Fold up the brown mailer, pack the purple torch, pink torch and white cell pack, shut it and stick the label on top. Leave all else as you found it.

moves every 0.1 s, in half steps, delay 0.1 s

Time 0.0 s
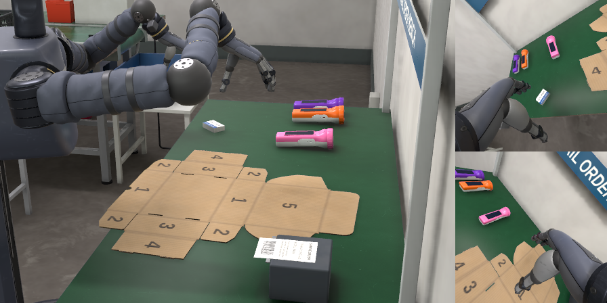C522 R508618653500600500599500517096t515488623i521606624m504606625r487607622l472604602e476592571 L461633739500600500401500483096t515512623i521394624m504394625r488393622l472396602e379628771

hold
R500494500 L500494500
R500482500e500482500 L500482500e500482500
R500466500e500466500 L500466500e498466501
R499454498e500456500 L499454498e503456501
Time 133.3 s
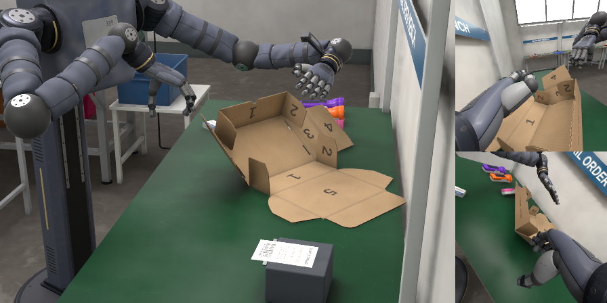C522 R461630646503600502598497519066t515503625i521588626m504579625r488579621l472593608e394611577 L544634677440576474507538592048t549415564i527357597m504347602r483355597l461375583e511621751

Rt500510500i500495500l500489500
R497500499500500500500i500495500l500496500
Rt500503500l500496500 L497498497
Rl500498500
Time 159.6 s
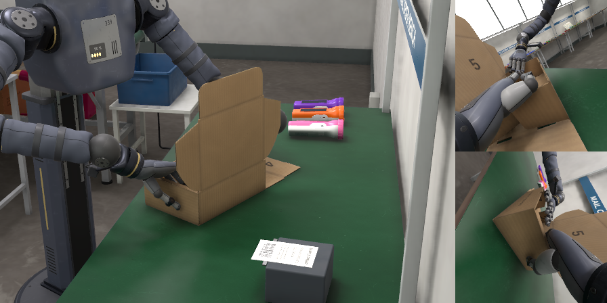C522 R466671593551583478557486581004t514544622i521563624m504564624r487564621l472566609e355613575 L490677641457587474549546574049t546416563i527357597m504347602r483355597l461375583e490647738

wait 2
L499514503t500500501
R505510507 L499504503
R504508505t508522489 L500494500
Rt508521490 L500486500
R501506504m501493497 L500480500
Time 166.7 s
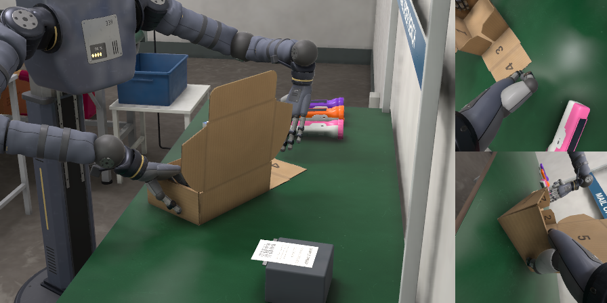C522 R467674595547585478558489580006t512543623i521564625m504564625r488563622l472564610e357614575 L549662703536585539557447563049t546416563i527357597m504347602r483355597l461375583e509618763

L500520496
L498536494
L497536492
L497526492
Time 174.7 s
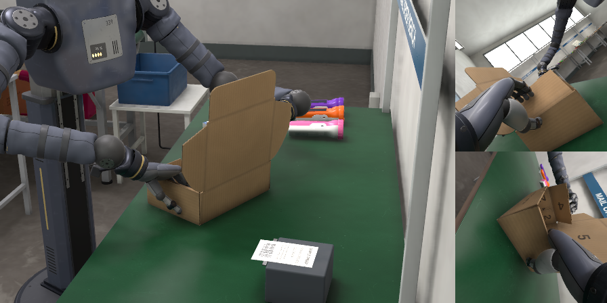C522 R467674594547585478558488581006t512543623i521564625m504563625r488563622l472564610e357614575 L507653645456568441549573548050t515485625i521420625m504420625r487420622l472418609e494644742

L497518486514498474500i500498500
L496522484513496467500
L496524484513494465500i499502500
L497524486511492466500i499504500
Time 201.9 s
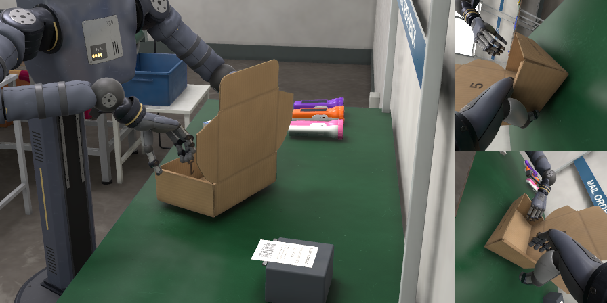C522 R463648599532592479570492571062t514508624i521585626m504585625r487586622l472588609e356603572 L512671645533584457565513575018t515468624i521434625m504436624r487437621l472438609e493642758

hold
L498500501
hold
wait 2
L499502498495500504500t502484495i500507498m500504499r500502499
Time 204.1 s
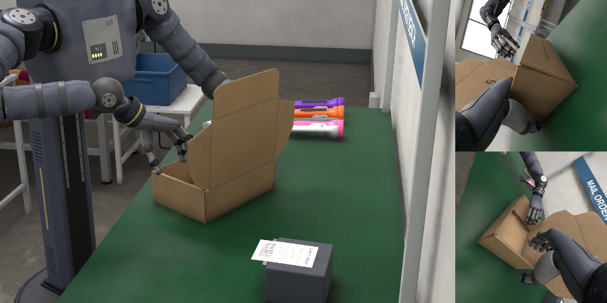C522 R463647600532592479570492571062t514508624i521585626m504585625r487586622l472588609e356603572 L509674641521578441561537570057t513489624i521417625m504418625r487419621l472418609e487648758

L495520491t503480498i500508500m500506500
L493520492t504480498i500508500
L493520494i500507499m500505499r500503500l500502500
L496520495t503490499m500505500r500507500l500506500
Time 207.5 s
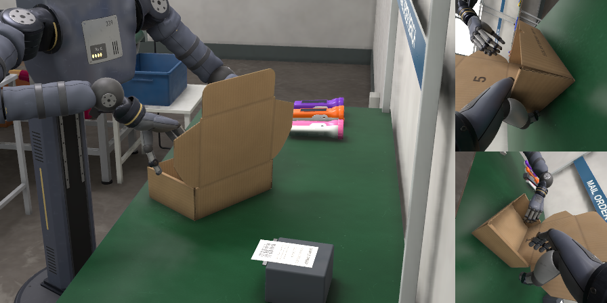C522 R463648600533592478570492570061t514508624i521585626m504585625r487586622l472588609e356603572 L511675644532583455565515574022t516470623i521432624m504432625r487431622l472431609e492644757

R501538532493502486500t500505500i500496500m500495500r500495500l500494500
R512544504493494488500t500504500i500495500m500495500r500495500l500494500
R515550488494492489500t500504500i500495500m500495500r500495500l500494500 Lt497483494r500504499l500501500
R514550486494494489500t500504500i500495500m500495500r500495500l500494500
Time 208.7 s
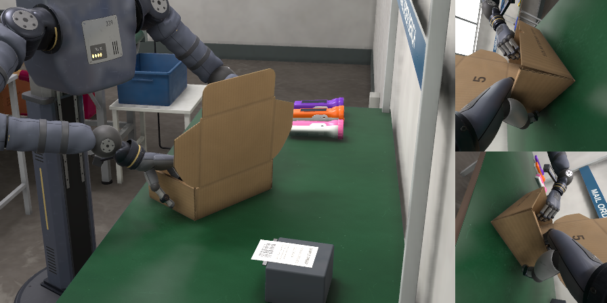C522 R466671602548584473566486574025t515524624i521564626m504566625r487564622l472565609e355614575 L511675644532584456565514574022t515470624i521433624m504432625r488432621l472434609e492644757

R502500499t500505500i500494500m500495500r500494500l500495500
Rt500505500i500494500m500495500r500494499l500495500
Rt500505500i500493500m500494500l500495500
Rt500505500i500499499m500494500r500499499l500497500
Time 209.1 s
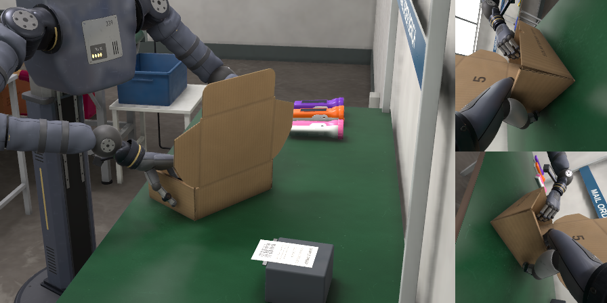C522 R466671602548583473566486574013t515530625i521558626m504559626r487558622l472559609e355614575 L511675644532584456565514574022t515470624i521433624m504432625r488432621l472434609e492644757

Rt500505500i500500499m500494500l500501500
Rt500505500m500499499r500501500 L500500500500500500500t495484494m500507498l501500500
Rt500502500i500499500m500498499l500499500
Rt500504498i500496499m500496498r500499500l500499500 L502502499t496482494i500510498m500508498l501502500
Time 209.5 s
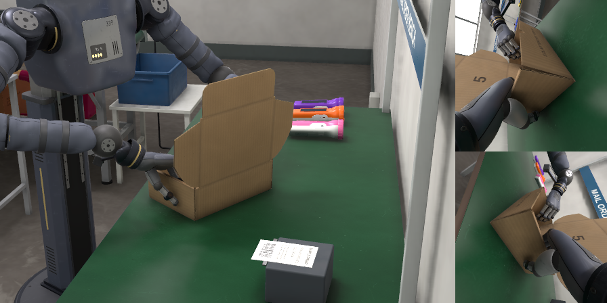C522 R466671602548584473566486574007t515535625i521558626m504557626r487558622l472559609e355614575 L511675644532583455565515574021t514470623i521433624m504433625r488432621l473434609e492644757

Rr500499500
Rl501499500 L500500500500500500500
Rt500504499i499498499
Rr500499500l500499500
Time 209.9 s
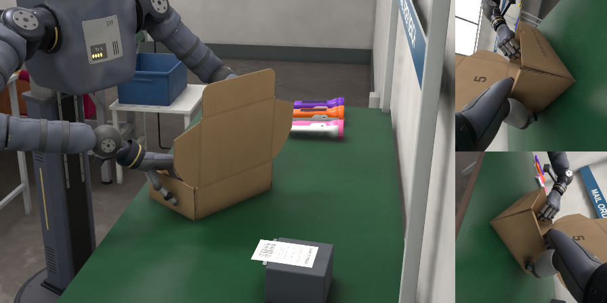C522 R466671602548584473566486574006t515535624i521556625m504556626r487557622l473559609e355614575 L511675644532583455565515574021t514470623i521434624m504433625r488433621l473435610e492644757

Lt497481494m500508498l499501499
Rt500506499i500497500 Lt497483495i500508498
Rt502517494i500491497m501493497r501497499l500498499 Lt498492498i500504499m500503499r500501500l500501500
Rt503528488i499485494m501490496r501496498 Lt500501500i500499500m500499500r500499500l501500501
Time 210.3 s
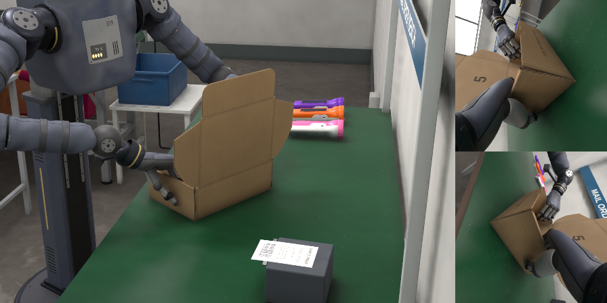C522 R466671602548584473566486574006t515535624i521556626m504556626r487557622l472558610e355614575 L511675644532583455565515574020t513470624i521434624m504434625r488433621l472435609e492644757

Rt504531485i499483492m501489494r501495498 Lt500502500i500498500m500498500r500498500l501498501
Rm500489495 Lt500503500i500497500m500497500r500497500l500497500
Rr500496499 Lt500504500i500496500m500496500r500496500l500495500
Rt503530486 Lt500510500i500490500m501491500r500491500l500488500
Lt501510500i500489500m501490499r500493500l500489500
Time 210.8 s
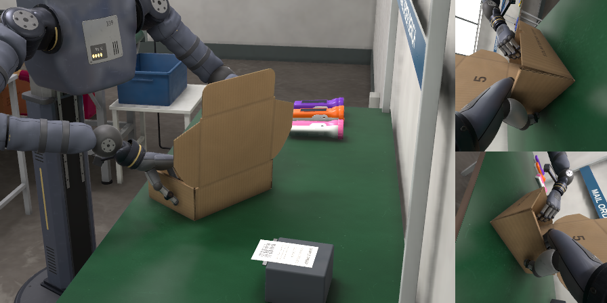C522 R466671602548584473566487574003t516537624i522555625m503555626r488556622l472558609e355614575 L511675644532583455565515574030t514474624i521429625m504429625r488429621l473430610e492644757

Li500490500m501492499
Li500494500m500496500
Li500497501m500501501
L497500503512502504500i500502501
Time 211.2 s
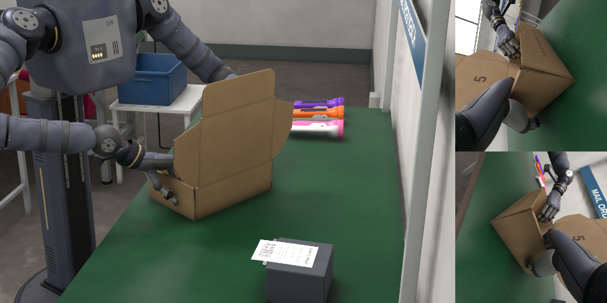C522 R466671602548584473566487574003t516537624i522555625m503555626r487556622l472558609e355614575 L511675644532584455565515574049t514483624i521417625m504419625r488422621l473420610e492644757

L495500510525504510500i500506500m500503500
L492498512531506514500
L489496510533508515500m499503500
L488496509533508515500
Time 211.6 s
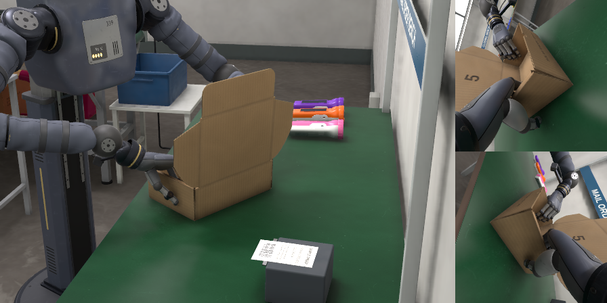C522 R466671602548584473566487574003t516537624i522555625m503555626r487556622l472558609e355614575 L509675646524593470567506574047t514483624i521421625m504421625r488422621l473420610e496641753

L488500507532508516500i500502500m500501500
Rr501495498l501498500 L485502506532508516500i500502500
L485504506532506516500
L489502504521504511500
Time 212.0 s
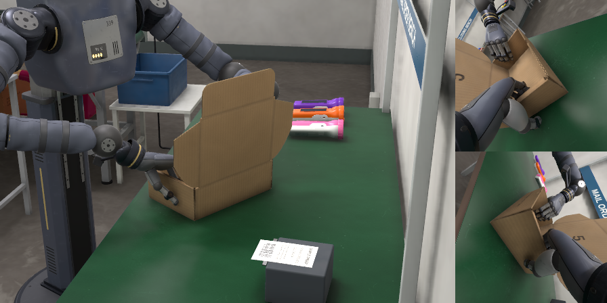C522 R466671602548584473566487574003t516537624i522555625m503555626r488556622l472558609e355614575 L506675649511599493571497570046t514483624i521423625m504422625r488422621l473420610e501637743

L496500501508502505500
hold
Li501501501
Lt501499501m500502500r500501500l499499499
L501502502t501496500i501500500m500505500r500505500l499502499
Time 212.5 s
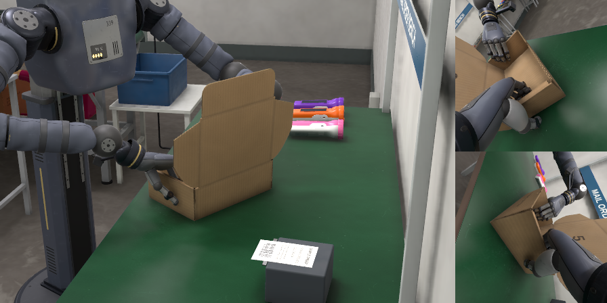C522 R466671602548584473566487574003t516537624i522555625m503555626r488556622l473558609e355614575 L505675649507600500572495569046t514483624i521423625m504422625r488422621l473420610e502636739

Lt500495500i500500499m500505500l500503500
L503500503t500495500m500500499r500505500l500506500
L503500503t500496500m500499500r500505500l500506500
L503500503t500497500r499500500l500505500
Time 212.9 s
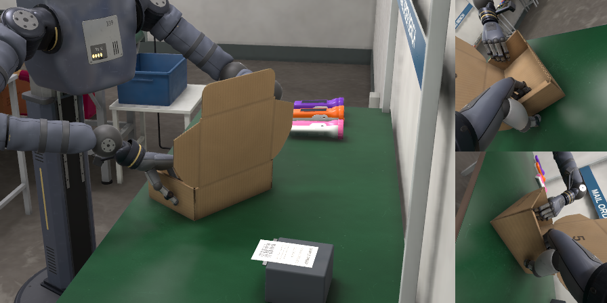C522 R466671602548584473566487574003t516537624i522555625m503555626r488556622l473558609e355614575 L505675649507600500572495569040t515479624i522423625m504425625r488427622l473424609e502636739

L503500503t500496500m500499500r500499500l500505500
L503500503500502500500r500499500l500505500
L503500501t500496500l500505500
L503500501t500496500l500505500
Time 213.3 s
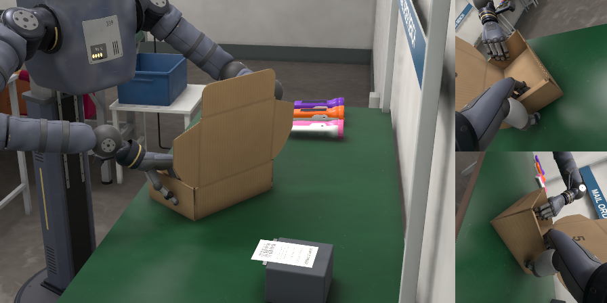C522 R466671602548584473566487574003t516537624i522555625m503555626r488556622l473557609e355614575 L505675650507600499573495568036t515474624i521423625m504423625r487425622l473430609e502636739

L503500501l500499500
Lt500497500l500499500
Rt503529486m502489494l500497499 Lt500497500i500499500
L501500502t500497500
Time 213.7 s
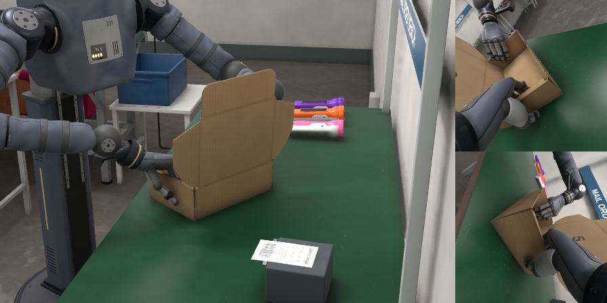C522 R466671602548584473566487574003t516537624i522555625m503555626r488556622l473557609e355614575 L506675650507600500573495568032t515470624i521423625m504423625r487426622l472431609e502635739

Lt500497500
Lt500497500
Rm499490495 Lt499497500
Lt499497500
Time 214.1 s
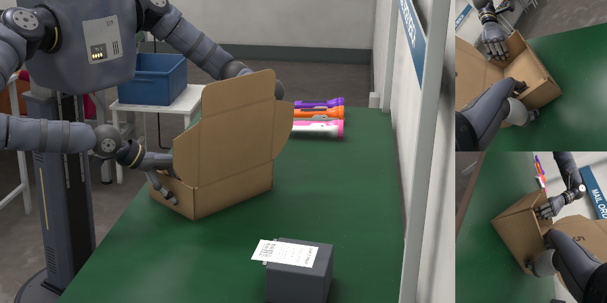C522 R466671602548584472566487574003t516536624i522555625m505555626r488556622l472557609e355614575 L506675650507600499573495568029t516467624i521422625m504423625r487426622l472430609e502635740

Lt500494498i499504500m500502500r500502499l500495500
Lt502483493i499510499m500505499r500503499
Lt503472487i499516497m500508498r501505499
Lt503472487m500509498l501500500
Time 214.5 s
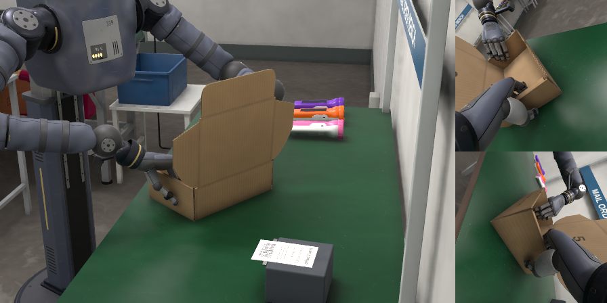C522 R466671602547584472566487574003t516536624i522555625m503555626r488555621l472557609e355613575 L506675651507600499573495568022t515463623i521426625m504425625r487426622l472426609e502635740

L500500500i500514497r501505499l500502500
Lm500507498r500505499
Lm500507498r500505499
L499498498t503476489i500512498l500502500
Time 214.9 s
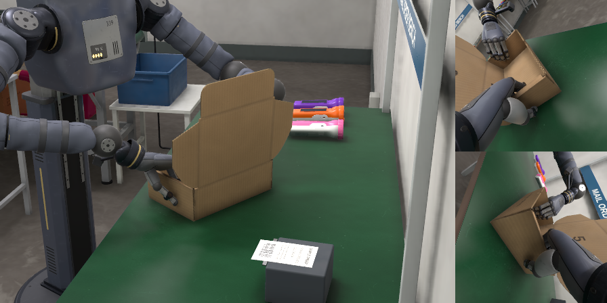C522 R466671602547584472566487574003t516536624i522554625m503554625r488555621l472556609e355613575 L506676651507600500573495568016t516460622i521429624m504429624r488429621l472428609e502635740

hold
hold
L499500498t502476488i499511497m500506498r500504499l500502500
hold
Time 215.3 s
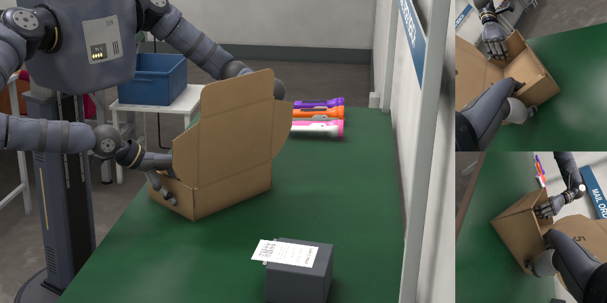C522 R466671602547584472566487574003t516536624i522554625m503554625r488555621l472556609e355613575 L507675651507600500573495568013t516458622i521431624m504430624r488430621l472429609e502635740

hold
hold
hold
L499498498498500501500
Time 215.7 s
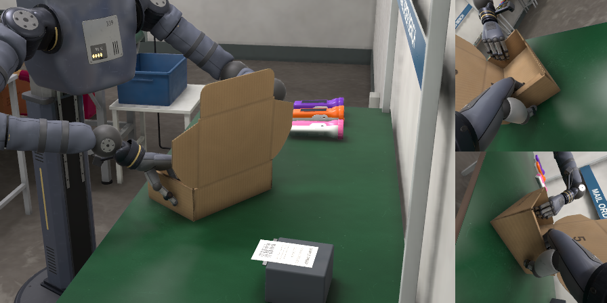C522 R466671602547584472566487574003t516536624i522554625m503554625r488555621l472556609e355613575 L507676651507600500573495568010t515457622i520432624m504431624r487431621l472431609e502635740

L500498500496500501500
L501498502497500503500
L503498501497500503500
L503498501495500504500t502480491i500511498m501506499r500504499
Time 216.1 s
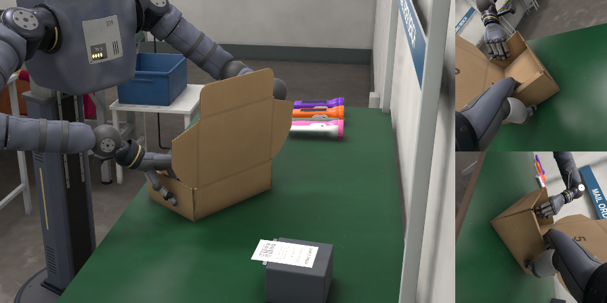C522 R466671602547584472566487574003t516536624i522554625m503554625r488555621l472556609e355613575 L507675652505600498573498568008t515455621i520432624m504431624r487431621l472431609e502635741

L500498500495500504500
L502498499497500503500
L503498501497500503500t502481491i500511497m500506498r501502500l500502500
L503498501495500504500
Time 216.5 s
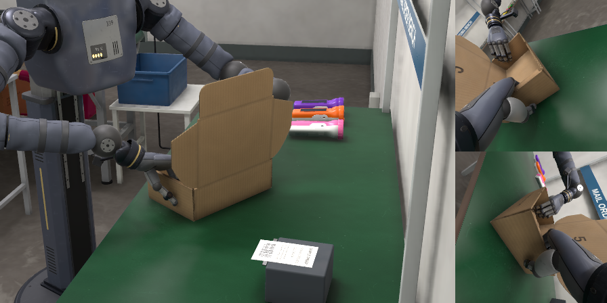C522 R466671602547584472566487574003t516536624i522554625m503554625r488555621l472556609e355613575 L508675652502600495573502568004t515453621i521434624m505433624r487433621l472431609e502636742

Rl502498500 L503498501495500504500
Lt502480490m500506498r500503500l501502500
hold
L500498500r500503499
Lr500504499
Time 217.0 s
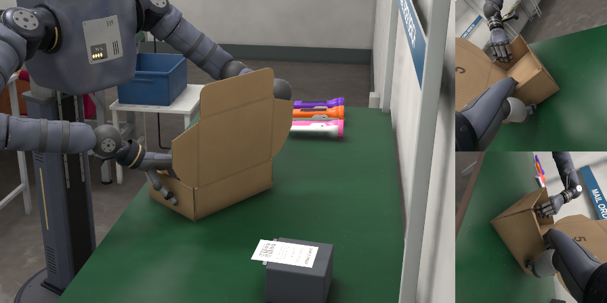C522 R466671602548584473566487574003t516536624i522554625m503554625r488555621l473556609e355614575 L508675652500600494574504567004t515454622i521435624m504434624r488434621l473432609e502636742

Ll500501500
hold
L500498500496498501500t501483492i500509497m500505498
L503496497490500495500t501487495i500507498m500504499r500503499
Ri498484493l500498499 L506496493481500488500t500490496i500506498m500503499
L505496492477500485500t500492497i500504499m500502499r500502499
L505496490477502483500t500493497i500503499
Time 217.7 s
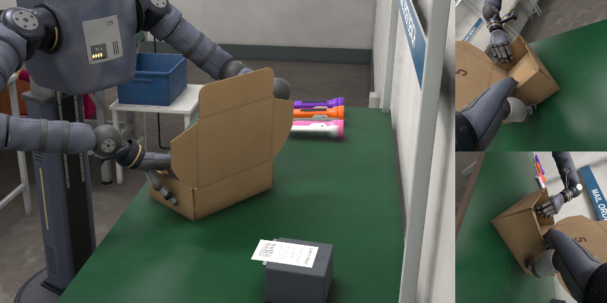C522 R466671602548584472566487574003t516536624i523555625m503554625r488554621l473555609e355613575 L509674651507599485575505566005t516455622i521435624m504434624r487434621l473432609e501637746

Ri496482492r500497499 L507496489477502485500i500502500m500501500
L507498489477502485500t499492497
L505498490477502483500t498492497i500501500r500501500
L505498490477502483500
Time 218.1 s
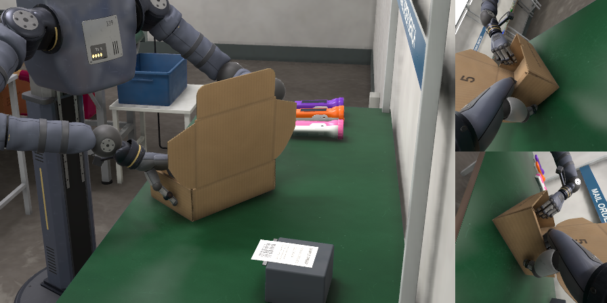C522 R466671602547584472566487574003t517536624i523554625m503554625r488554621l473555609e355613575 L511674649516595472576506564006t517456623i521435624m504434624r487434621l473432609e499638749

L505498490477502483500
L505500490479502484500r500502499
L504504492485500488500
L501510497
